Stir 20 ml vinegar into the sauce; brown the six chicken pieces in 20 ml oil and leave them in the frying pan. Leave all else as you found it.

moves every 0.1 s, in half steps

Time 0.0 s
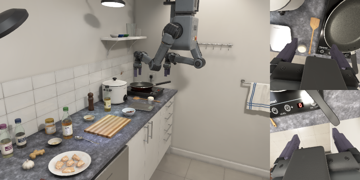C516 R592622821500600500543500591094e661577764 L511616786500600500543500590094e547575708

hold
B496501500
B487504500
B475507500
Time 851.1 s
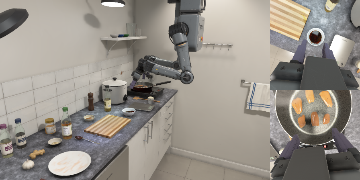C516 R533631825490599504542500591094e610584769 L497614667459591508520500598046e599584634

hold
hold
hold
hold
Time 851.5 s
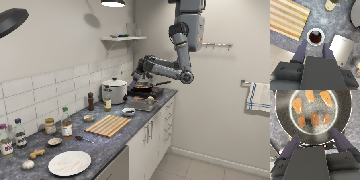C516 R533631825490599504542500591094e610584769 L497614667459591508520500598046e599584634

hold
hold
hold
hold
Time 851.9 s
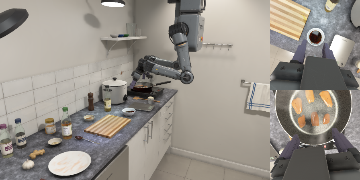C516 R533631825490599504542500591094e610584769 L497614667459591508520500598046e599584634

hold
hold
hold
hold
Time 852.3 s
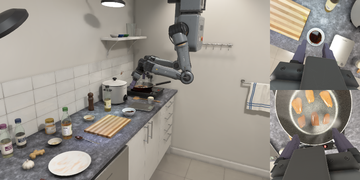C516 R533631825490599504542500591094e610584769 L497614667459591508520500598046e599584634

hold
hold
hold
hold
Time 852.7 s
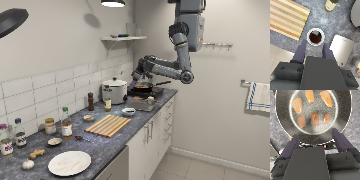C516 R533631825490599504542500591094e610584769 L497614667459591508520500598046e599584634

hold
hold
hold
hold
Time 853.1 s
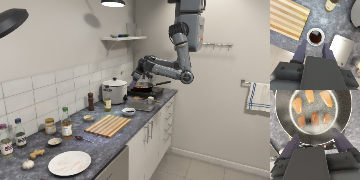C516 R533631825490599504542500591094e610584769 L497614667459591508520500598046e599584634

hold
hold
hold
hold
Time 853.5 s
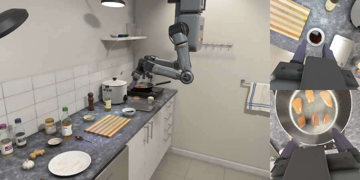C516 R533631825490599504542500591094e610584769 L497614667459591508520500598046e599584634

hold
hold
hold
hold
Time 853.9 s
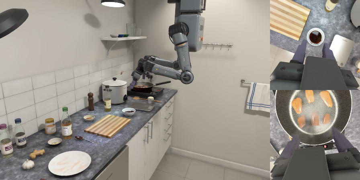C516 R533631825490599504542500591094e610584769 L497614667459591508520500598046e599584634

hold
hold
hold
hold
